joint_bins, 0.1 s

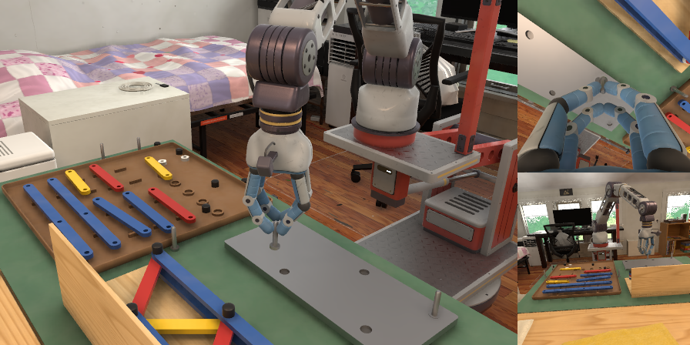R joints -25 43 74 0 62 78, 924 280 111, 0 0 -100, 60 -80 0, 3, tips 18 -10 146, 18 9 146, -18 6 146, -18 -6 145. Torso joints 291. Base. Camera 1380 802 508, -57 -71 -42, -78 62 1

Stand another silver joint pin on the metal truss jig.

122 132 119 128 132 134 0 128 128 128 128 128 128 128 128 128 128 128 128 128 128 128 128
